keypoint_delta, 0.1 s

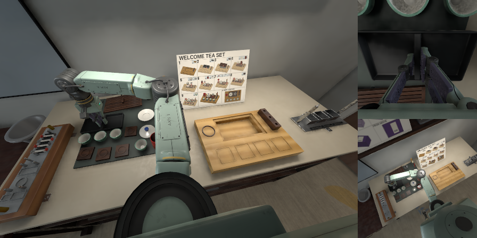R -406 496 397, 0 100 0, -98 0 -20, 11. Base. Head -11 50. Camera 529, 0 77 64, 100 0 0

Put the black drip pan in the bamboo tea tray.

R503478500489500498511500502
